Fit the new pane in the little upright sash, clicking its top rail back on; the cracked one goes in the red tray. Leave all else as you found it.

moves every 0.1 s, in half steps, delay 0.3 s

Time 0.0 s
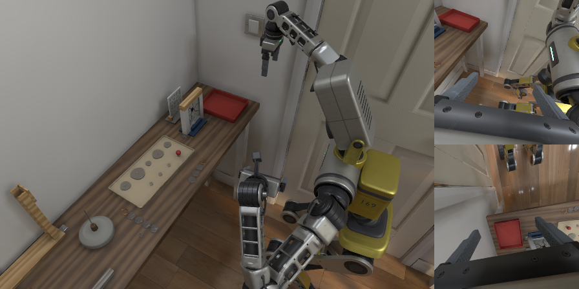C547 R547670512500600500455500411110e592641463 L536699404534559574592496461110e526726322

hold
R500496500 L500496500
R500486500e500488500 L500486500e500488500
R500474500e500472500 L500474500e500474500
R500464500e500462500 L500464500e500464500
R500454500e500460502 L500454500e498454500
R500448500e499458506 L500448500e496448499
R500454500e499458504 L500454500e498454500
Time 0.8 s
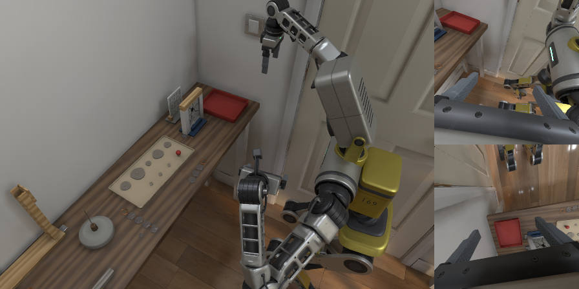C547 R546666512500600500455500411110e592639463 L536695404534559574592496461110e526723322

R500460500e500460500 L500460500e500460500
R500462500e500460500 L500460500e500460500
R500462500e500460498 L500462500e500462500
R500462500e500460498 L500462500e500462500
R500460500e500460500 L500460500e500460500
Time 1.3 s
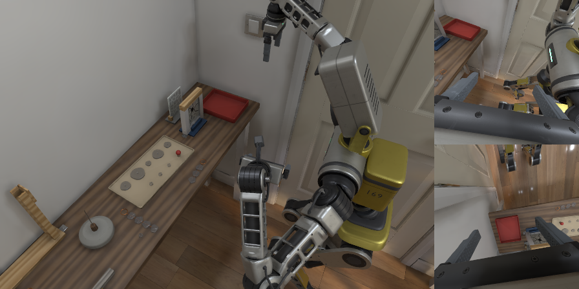C547 R546653512500600500455500411110e592627464 L536682404534559574592496461110e526710322

R500460500e500460500 L500460500e500460500
R500458500e500460500 L500460500e500460500
R500462500e500460498 L500462500e500462500
R500462500e500460500 L500460500e500460500
R500462500e500460498 L500462502e500462500
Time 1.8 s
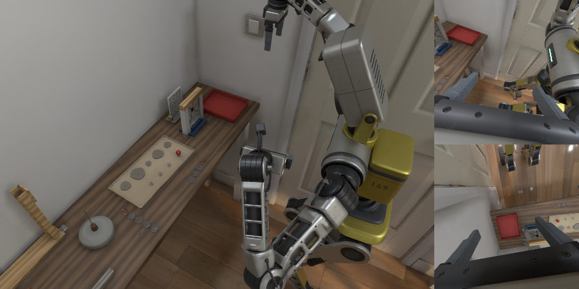C547 R547642512500600500455500411110e592616464 L536671404534559574592496461110e526699322

R500462500e500460498 L500464500e502464500
R500470500e499460494 L500470500e504470499
R500482500e501472494 L500482500e504480499
hold
L500498500
